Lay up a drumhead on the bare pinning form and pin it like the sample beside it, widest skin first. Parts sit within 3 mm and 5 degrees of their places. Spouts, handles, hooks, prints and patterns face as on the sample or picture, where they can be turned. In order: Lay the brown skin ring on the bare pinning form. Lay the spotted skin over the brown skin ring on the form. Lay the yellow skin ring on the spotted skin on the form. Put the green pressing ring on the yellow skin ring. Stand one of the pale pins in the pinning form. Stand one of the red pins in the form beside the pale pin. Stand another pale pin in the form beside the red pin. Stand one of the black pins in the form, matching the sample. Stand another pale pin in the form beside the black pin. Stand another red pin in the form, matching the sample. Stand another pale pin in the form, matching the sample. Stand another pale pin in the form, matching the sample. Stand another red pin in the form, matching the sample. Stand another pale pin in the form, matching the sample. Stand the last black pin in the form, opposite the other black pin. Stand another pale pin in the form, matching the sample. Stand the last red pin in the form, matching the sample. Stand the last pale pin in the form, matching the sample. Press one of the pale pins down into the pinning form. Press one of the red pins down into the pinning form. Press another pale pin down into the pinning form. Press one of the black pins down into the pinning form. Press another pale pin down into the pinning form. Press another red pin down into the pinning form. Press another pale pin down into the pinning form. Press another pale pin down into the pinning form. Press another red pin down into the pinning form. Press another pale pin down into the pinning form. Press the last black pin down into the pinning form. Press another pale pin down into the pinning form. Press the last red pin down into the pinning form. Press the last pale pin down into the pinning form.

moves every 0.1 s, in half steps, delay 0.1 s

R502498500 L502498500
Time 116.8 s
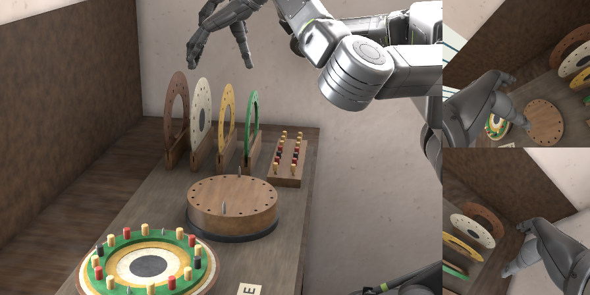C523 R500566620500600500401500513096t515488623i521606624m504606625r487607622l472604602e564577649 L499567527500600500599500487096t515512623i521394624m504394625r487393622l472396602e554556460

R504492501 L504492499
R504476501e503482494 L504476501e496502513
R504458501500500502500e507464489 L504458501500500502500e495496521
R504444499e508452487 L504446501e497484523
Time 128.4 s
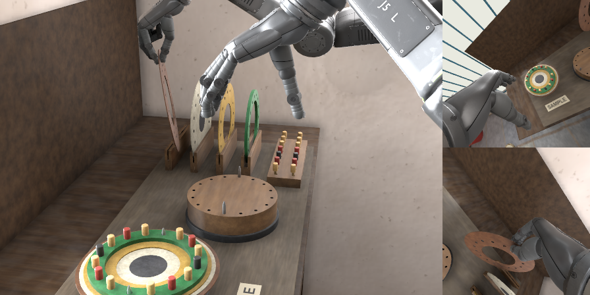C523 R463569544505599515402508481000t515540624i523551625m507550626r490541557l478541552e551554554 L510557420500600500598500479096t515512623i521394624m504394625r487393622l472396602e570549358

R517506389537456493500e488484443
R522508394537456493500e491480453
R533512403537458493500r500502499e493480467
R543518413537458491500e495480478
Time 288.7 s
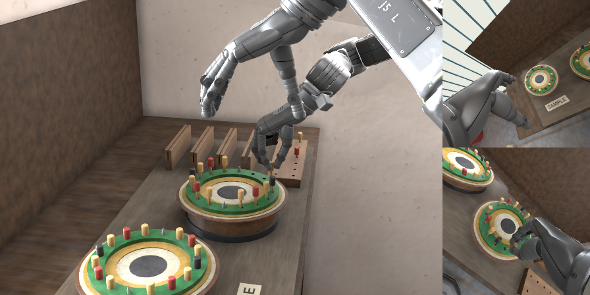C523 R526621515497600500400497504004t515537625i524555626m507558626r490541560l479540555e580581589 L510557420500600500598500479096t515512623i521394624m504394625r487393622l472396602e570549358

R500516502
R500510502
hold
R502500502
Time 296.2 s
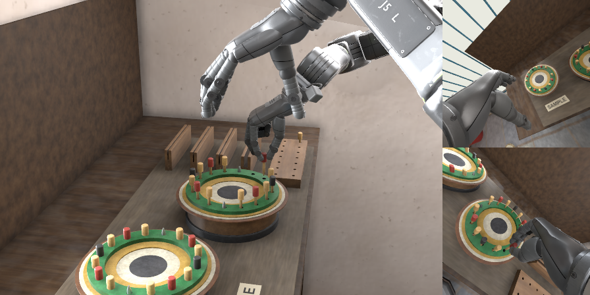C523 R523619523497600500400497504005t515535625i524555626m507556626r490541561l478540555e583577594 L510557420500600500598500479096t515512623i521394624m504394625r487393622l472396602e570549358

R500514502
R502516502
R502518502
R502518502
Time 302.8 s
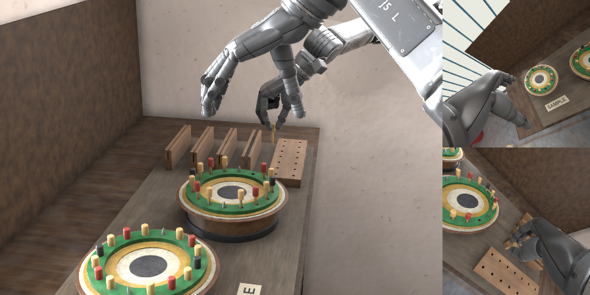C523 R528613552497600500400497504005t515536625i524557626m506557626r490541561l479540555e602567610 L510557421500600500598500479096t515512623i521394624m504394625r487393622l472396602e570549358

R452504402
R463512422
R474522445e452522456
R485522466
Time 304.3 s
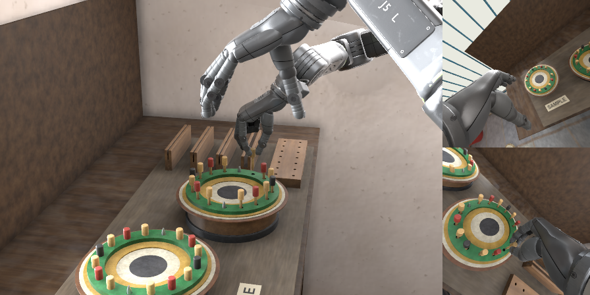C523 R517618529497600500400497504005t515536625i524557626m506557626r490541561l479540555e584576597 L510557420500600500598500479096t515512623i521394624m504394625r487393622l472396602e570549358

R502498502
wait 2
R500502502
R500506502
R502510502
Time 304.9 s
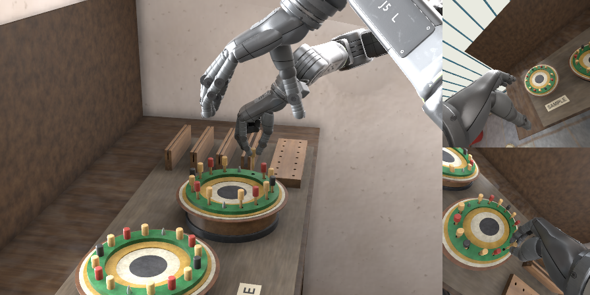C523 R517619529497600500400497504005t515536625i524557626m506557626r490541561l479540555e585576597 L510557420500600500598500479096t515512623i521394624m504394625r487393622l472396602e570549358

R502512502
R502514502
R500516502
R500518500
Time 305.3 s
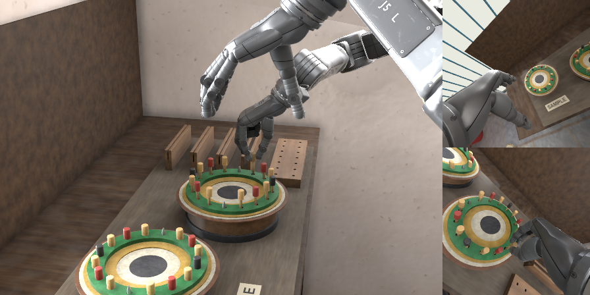C523 R517622530497600500400497504005t515536625i524557626m506557626r490541561l479540555e585577596 L510557420500600500598500479096t515512623i521394624m504394625r487393622l472396602e570549358

R502518500
R502512502
hold
hold
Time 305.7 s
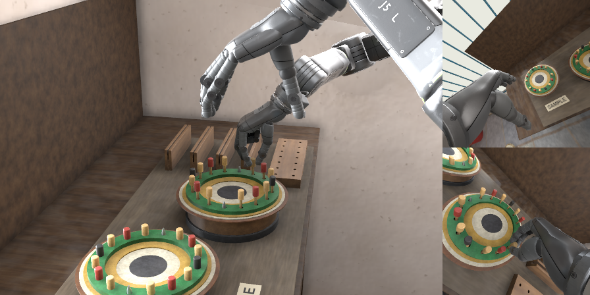C523 R517624529497600500400497504005t515536625i524557626m506556626r490541561l479540555e586579596 L510557420500600500598500479096t515512623i521394624m504394625r487393622l472396602e570549358

hold
R502506502t500503499i500498499m500499499
R502510502t500501500i500499500m500499500
R502506502t500499500i500501500m500501500
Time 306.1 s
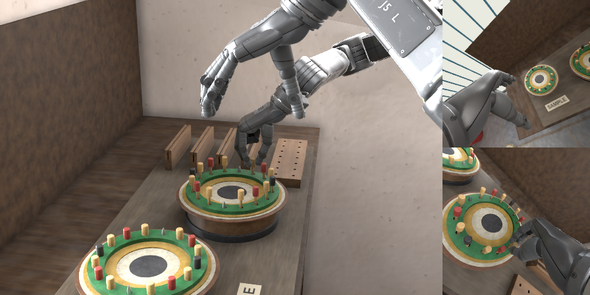C523 R517626530497600500400497504005t515536625i524557626m506557625r490541561l479540555e586579596 L510557420500600500598500479096t515512623i521394624m504394625r487393622l472396602e570549358

R500492500t500498500i500502500m500502500
R502478500t500498500i500503500m500503500
R500464500500500500500t500497500i500503500m500503500
R499460504501500496500t500493500i499507500m500507500r500500502l500500502
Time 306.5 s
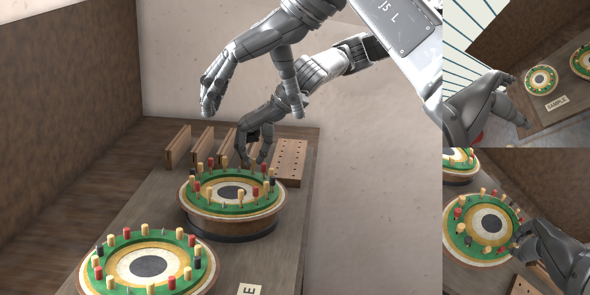C523 R517622529497600500400497504011t515534625i524560626m506559626r490541561l479540555e586578596 L510557420500600500598500479096t515512623i521394624m504394625r487393622l472396602e570549358

R497462508500500488500t500491500i499508500m500509500e482472502
R496470513499500480500r500500503e478468499
R492478515500500474500t500497500l500500502
R490482517500500470500r500500502
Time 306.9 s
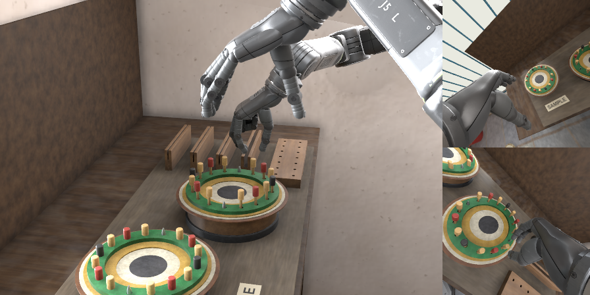C523 R517616531510599501401510504027t515526625i523568626m506568626r490541564l479540557e581572596 L510557420500600500598500479096t515512623i521394624m504394625r487393622l472396602e570549358

R490484517500500468500t500500499r500500502
R492484517500500470500l500499501
R494486515500500472500
R496488513501500478500
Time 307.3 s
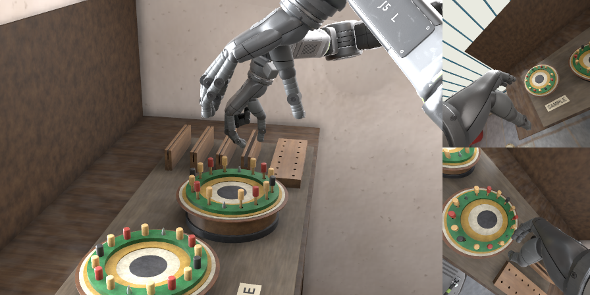C523 R515613535532595500405532504027t515526624i523568626m506568626r490541566l478539559e576568593 L510557420500600500598500479096t515512623i521394624m504394625r487393622l472396602e570549358

R497490508500500486500l501500501
hold
R502496502500500498500
hold
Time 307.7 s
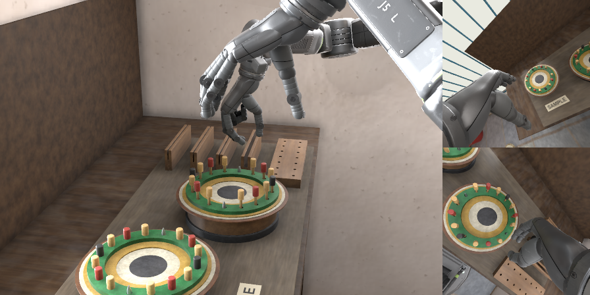C523 R515612536538592501408538504027t515526624i523568626m506568626r490541566l479539560e574567591 L510557420500600500598500479096t515512623i521394624m504394625r487393622l472396602e570549358

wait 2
Rt505502501i501504500
Rt528515498i502525500m500512503r500499507l500499501
Rt547534485i503548492m500542502r498507532l499500514
Rt547552468i503565475m499571487r493547553l492520539
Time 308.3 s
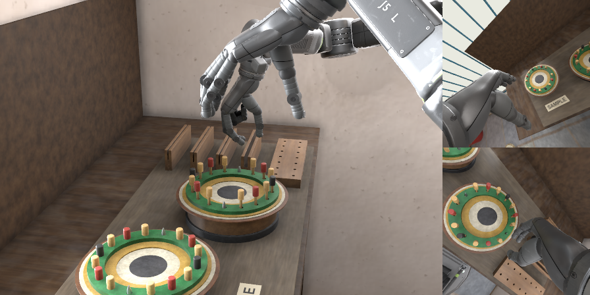C523 R515612536539592501408539504031t531532625i525582627m506574628r491540570l479539560e574567591 L510557420500600500598500479096t515512623i521394624m504394625r487393622l472396602e570549358

Rt522560456i501548475m498568476r491592535l483563538
Rt497549462i500525482m498541478r492593504l481578515
Rt487530475i500509492r499559482l487561492
Rt495510491i500502498m500502499l495526487
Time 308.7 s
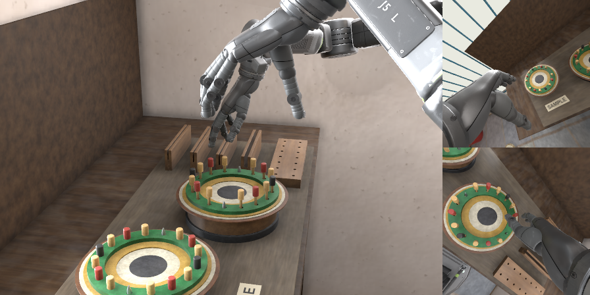C523 R515612536539592501408539504031t565597579i527638602m504647608r481630611l462604600e574567591 L510557420500600500598500479096t515512623i521394624m504394625r487393622l472396602e570549358

Rt497498504i501495505m500479513r502494504l500505496
Rt493489514i502483514m500422515r503446518l503477511
Rt483483518i502478516m501395477r506405492l512435505
Rt474483514i501477515m501418443r507411453l517423473
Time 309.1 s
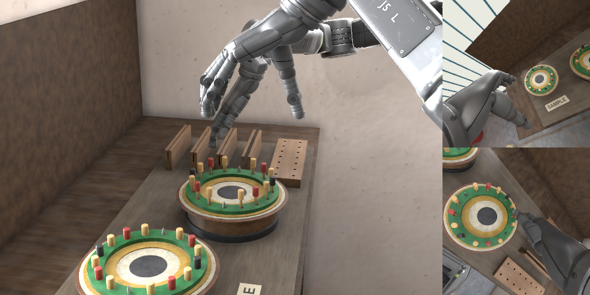C523 R515612536539592501408538504005t558595584i528630610m504600626r484608619l462605599e574567591 L510557420500600500598500479096t515512623i521394624m504394625r487393622l472396602e570549358

Rt476488509r504450442l513445453
Rt483494501i500492504l508480461
Rt491495497i500496501m500500492l503499484
Rt501492496r500501494l501501495
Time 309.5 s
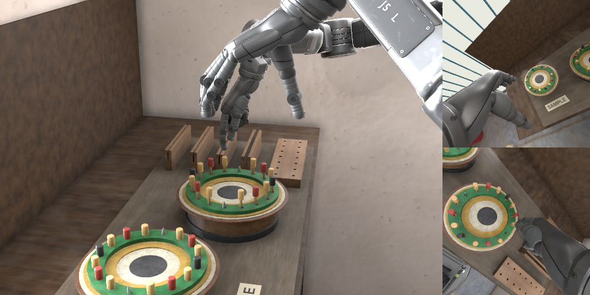C523 R515612536539592501408538504000t531584596i529611621m505540566r490536564l478536559e574567591 L510557420500600500598500479096t515512623i521394624m504394625r487393622l472396602e570549358

R502502500t501498499l500501496
R502508498t500497500l500501497
R502516498
R502518500
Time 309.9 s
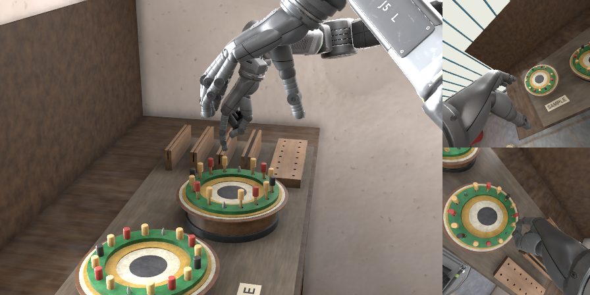C523 R515613535539592501408539504000t533579594i529609621m505540564r490537559l478537555e574568591 L510557420500600500598500479096t515512623i521394624m504394625r487393622l472396602e570549358

R504520501
R509522505
R513524506
R515532506i500499501
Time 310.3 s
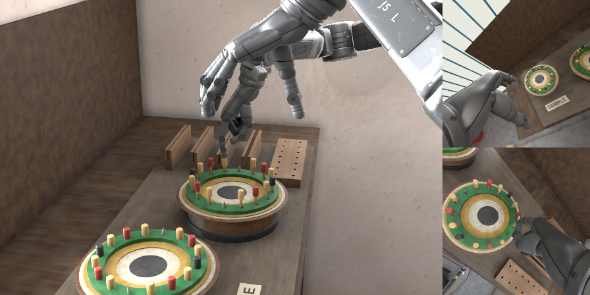C523 R515617535538593501407538504000t533578594i528610621m505540564r490537559l478537555e575570592 L510557420500600500598500479096t515512623i521394624m504394625r487393622l472396602e570549358

R513536506
R511538505
R508532503
hold
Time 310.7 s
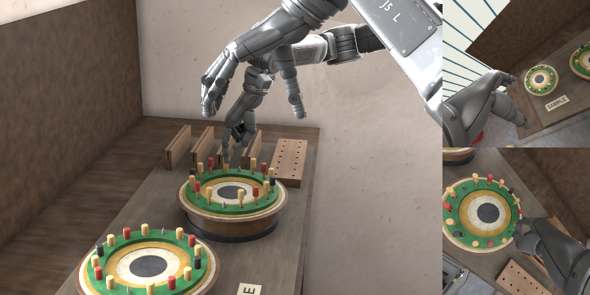C523 R516621536535594500406535504000t533578594i528610621m505540564r490537559l478537555e577572592 L511557420500600500598500479096t515512623i521394624m504394625r487393622l472396602e570549358

Ri501498501
hold
hold
hold
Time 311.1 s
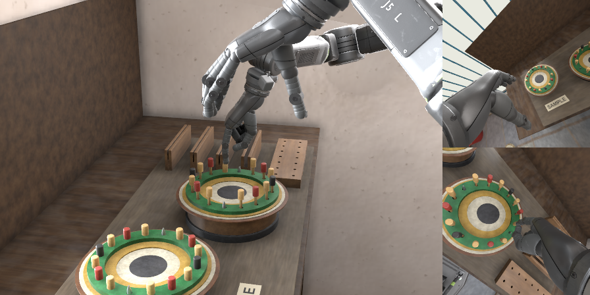C523 R516621536534594500406534504000t533578594i529612621m505540564r490537559l478537555e578572593 L511557420500600500598500479096t515512623i521394624m504394625r487393622l472396602e570549358

hold
R503512504
R498502502i501496501
R494490501
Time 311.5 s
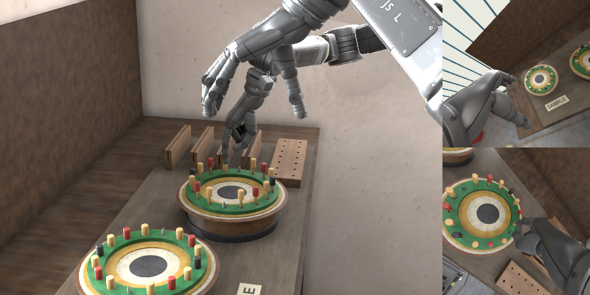C523 R516621536535594500406534504000t533578594i529611621m505540564r490537559l478537555e577572592 L511557420500600500598500479096t515512623i521394624m504394625r487393622l472396602e570549358

R494480501i500496501
R492466499i500499500
R489462495i499501500
R477468491i499502499
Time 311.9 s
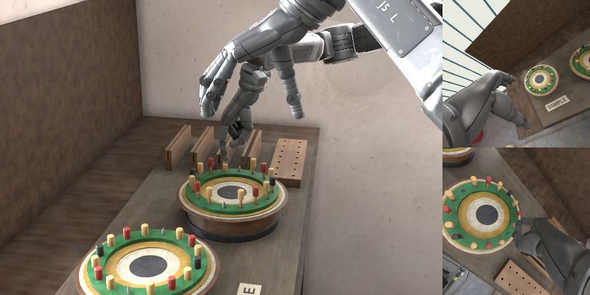C523 R514617536538592501408538504000t533578594i529607622m505540564r490537559l478537555e574570590 L510557420500600500598500479096t515512623i521394624m504394625r487393622l472396602e570549358

R466480491e471482478
R466492489i500501500
R475500493
R490508497
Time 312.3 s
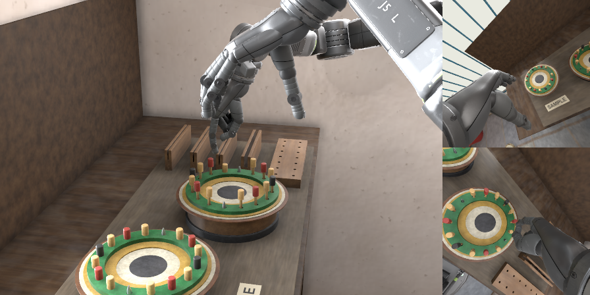C523 R508614533539592501408539504000t533578594i529610621m505540564r490537559l478537555e569567586 L510557420500600500598500479096t515512623i521394624m504394625r487393622l472396602e570549358

R500516500
R508522501
R510522501
R514530502
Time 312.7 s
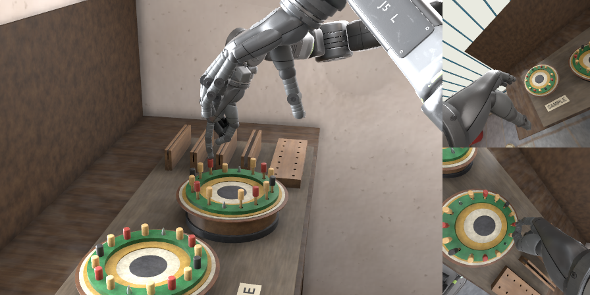C523 R507616533538593501407538504000t533578594i529610621m505540564r490537559l478537555e570569586 L510557420500600500598500479096t515512623i521394624m504394625r487393622l472396602e570549358

R514536502i500499500
R514538502
R510534503
R508526503i500497501
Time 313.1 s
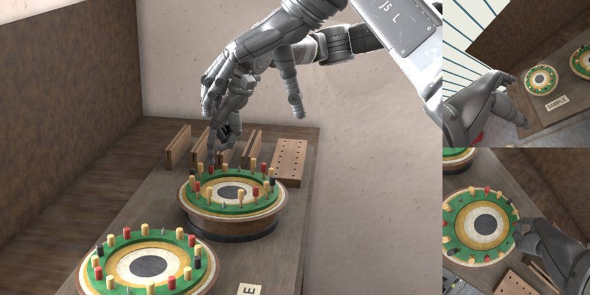C523 R508621532536593500407536504000t533578594i528612620m505540564r490537559l478537555e571571587 L510557420500600500598500479096t515512623i521394624m504394625r487393622l472396602e570549358

Ri501496501
hold
Ri501496502
Ri501496502
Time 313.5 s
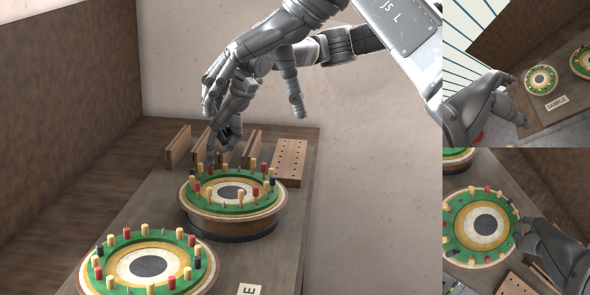C523 R508621532534594500406534504000t533578594i528612620m505540564r490537559l478537555e572572587 L511557420500600500598500479096t515512623i521394624m504394625r487393622l472396602e570549358

R506516503i501496502
R503506504i501495502
R498496502
R494484503i501494502
R494472499
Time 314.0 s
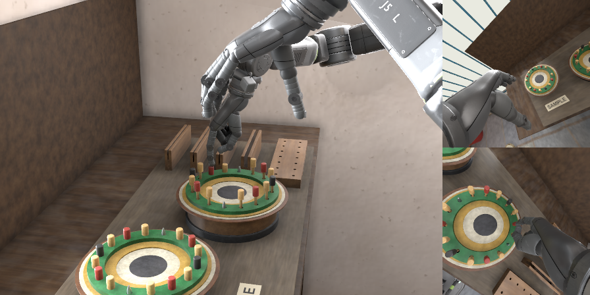C523 R508621533537593500407537504000t533578594i529609622m505540564r490537559l478537555e570571586 L510557420500600500598500479096t515512623i521394624m504394625r487393622l472396602e570549358

R495464495i500501500
R490466487i499503499
R481474478i499503499
R476484473
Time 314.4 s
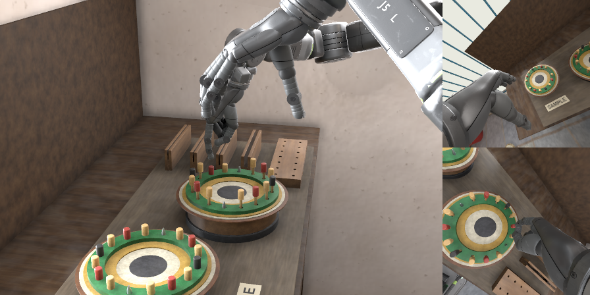C523 R505614531538592501408538504000t533578594i529608622m505540564r490537559l478537555e567568582 L510557420500600500598500479096t515512623i521394624m504394625r487393622l472396602e570549358

R479494477i500501500
R486504488i500501500
R497514496
R504520501
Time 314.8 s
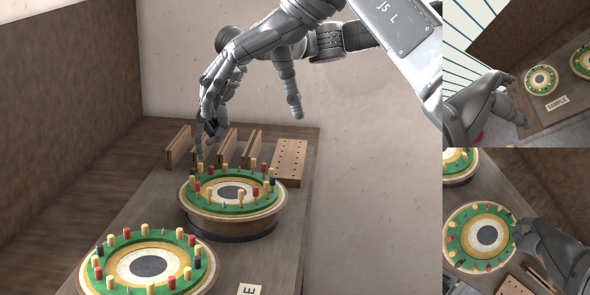C523 R501614526539592501408539504000t533578594i529610622m505540564r490537559l478537555e564568578 L510557420500600500598500479096t515512623i521394624m504394625r487393622l472396602e570549358

R508522503
R511524505
R513532504
R513538504e506510503
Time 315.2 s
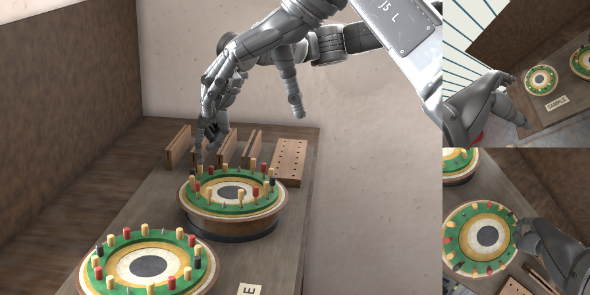C523 R502618526537593500407537504000t533578594i529612621m505540564r490537559l478537555e565570579 L510557420500600500598500479096t515512623i521394624m504394625r487393622l472396602e570549358

R511540505
R509532505i501497501
hold
Ri501496501
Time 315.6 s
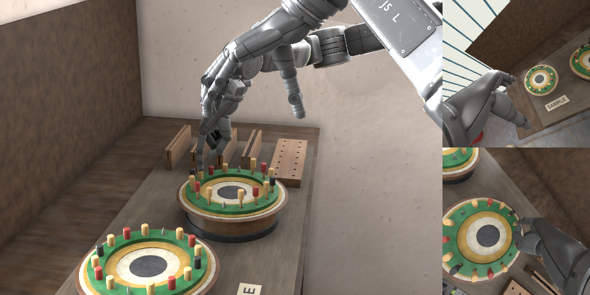C523 R502621527535594500406535504000t533578594i529612621m505540564r490537559l478537555e566571580 L511557420500600500598500479096t515512623i521394624m504394625r487393622l472396602e570549358

Ri500495501
hold
Ri500495502
R505510503i500496502
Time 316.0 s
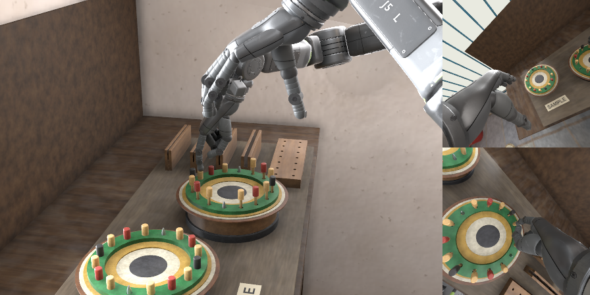C523 R502621527534594500406534504000t533578594i529612620m505540564r490537559l478537555e567571580 L510557420500600500598500479096t515512623i521394624m504394625r487393622l472396602e570549358

R500502502
R496490501i500495502
R494478501i500495502
R495466497
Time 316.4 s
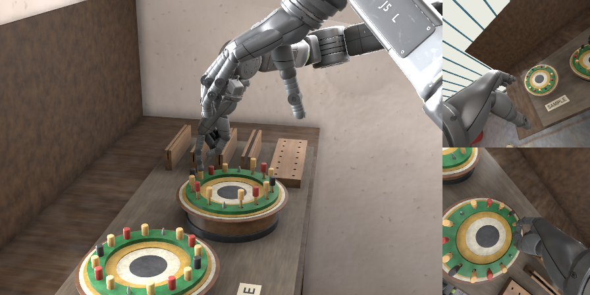C523 R501620527537593501407537504000t533578594i529608622m505540564r490537559l478537555e565570579 L510557420500600500598500479096t515512623i521394624m504394625r487393622l472396602e570549358

R495462491i500502500
R491470477i500503499
R483480466
R483492468
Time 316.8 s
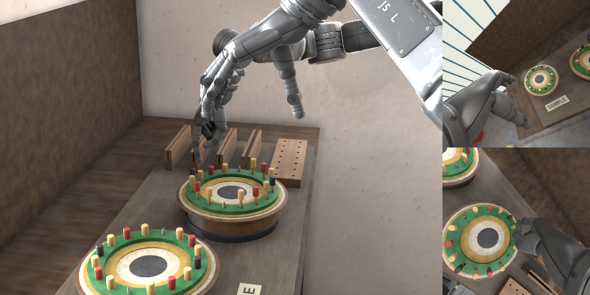C523 R499614523538592501408538504000t533578594i529609622m505540564r490537559l478537555e561567574 L510557420500600500598500479096t515512623i521394624m504394625r487393622l472396602e570549358

R489500477
R496508488
R502516498
R508520503
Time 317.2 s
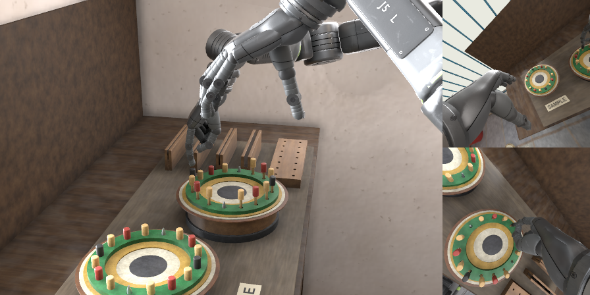C523 R497615519539592501408539504000t533578594i529609621m505540564r490537559l478537555e560567571 L510557420500600500598500479096t515512623i521394624m504394625r487393622l472396602e570549358

R512522502
R516530502
R517536504
R515538504
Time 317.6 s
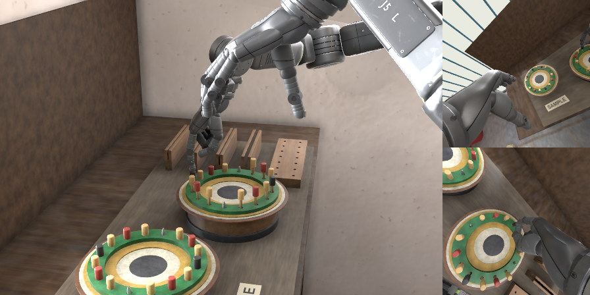C523 R498618519536593500407536504000t533578594i529612620m505540564r490537559l478537555e561570572 L510557420500600500598500479096t515512623i521394624m504394625r487393622l472396602e570549358

R513536504
R510528503i500496502
hold
Ri500495502
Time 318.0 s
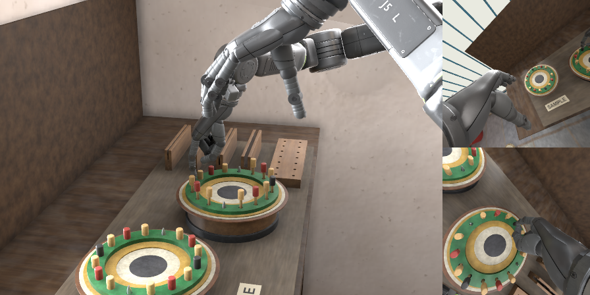C523 R499621519534594500406534504000t533578594i529613620m505540564r490537559l478537555e562572573 L511557420500600500598500479096t515512623i521394624m504394625r487393622l472396602e570549358

Ri500493503
hold
R507516505i500492503
R503506504
R498496502i501493503
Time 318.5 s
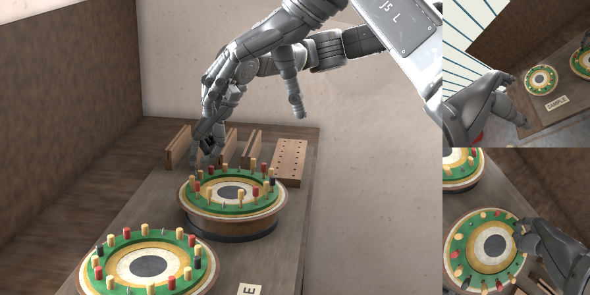C523 R498621519534594500406534504000t533578594i529612621m505540564r490537559l478537555e562571573 L510557420500600500598500479096t515512623i521394624m504394625r487393622l472396602e570549358

R496484503i500492503e486480488
R498474498
R499462494i500501499
R502464482i500505498
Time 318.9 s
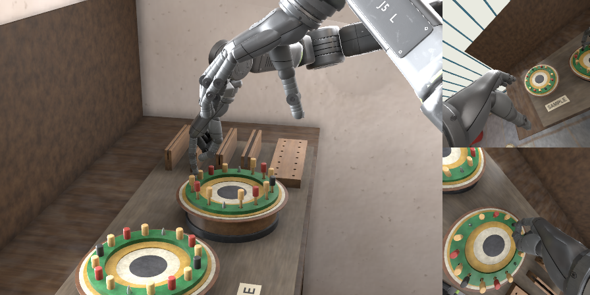C523 R497618518538592501408538504000t533578594i529604624m505540564r490537559l478537555e560568571 L510557420500600500598500479096t515512623i521394624m504394625r487393622l472396602e570549358

R501474465
R500486460
R500496468
R501506480
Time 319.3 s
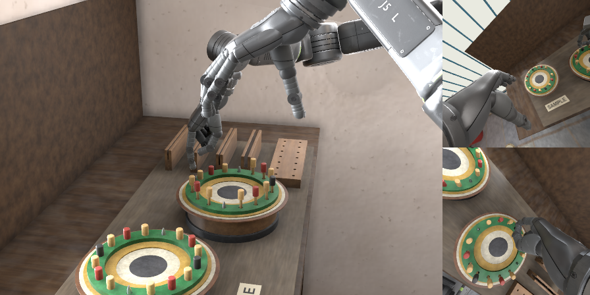C523 R497613511538592501408538504000t533578594i529609622m505540564r490537559l478537555e557566566 L510557420500600500598500479096t515512623i521394624m504394625r487393622l472396602e570549358

R503514494
R506518501
R509520505
R513526504
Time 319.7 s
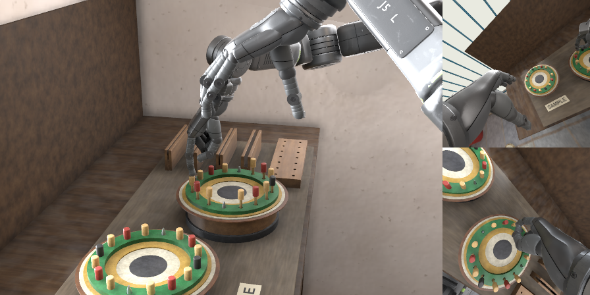C523 R497616510538592501408538504000t533578594i529610621m505540564r490537559l478537555e558568565 L510557420500600500598500479096t515512623i521394624m504394625r487393622l472396602e570549358

R515534506
R515536504
R511536505
R508530503
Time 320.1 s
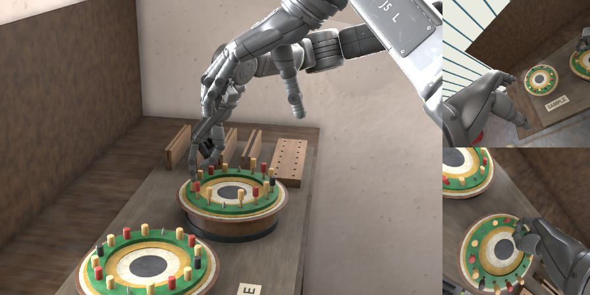C523 R499621510536593500407536504000t533578594i529611621m505540564r490537559l478537555e559571566 L510557420500600500598500479096t515512623i521394624m504394625r487393622l472396602e570549358

Ri500497501
hold
Ri501495502
hold
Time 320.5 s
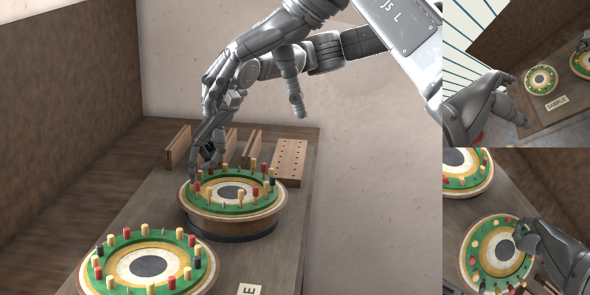C523 R499621510534594500406534504000t533578594i528612620m505540564r490537559l478537555e560572567 L511557420500600500598500479096t515512623i521394624m504394625r487393622l472396602e570549358

R507520505
R503512504i501494502
R499502504
R496490503
R496480501i500495502
